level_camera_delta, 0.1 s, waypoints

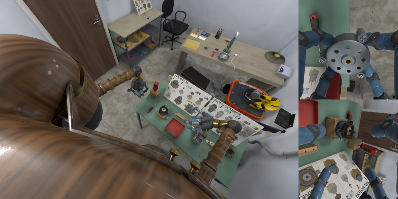R 316 842 289, -69 62 39, -3 -56 83, 116, tips 0 -68 179, 67 0 179, 0 68 179, -67 0 179. L -95 902 584, 0 100 0, -100 0 -7, 75, tips 0 49 177, 48 -1 178, -1 -46 178, -46 6 176. Base. Camera 1138, 0 88 48, 100 0 0

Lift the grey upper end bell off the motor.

R500500499499501500501t500500500i500500500m500500500r500500500 L434494539500500500485t500487496i471501488m501527489r519492493 B500500500
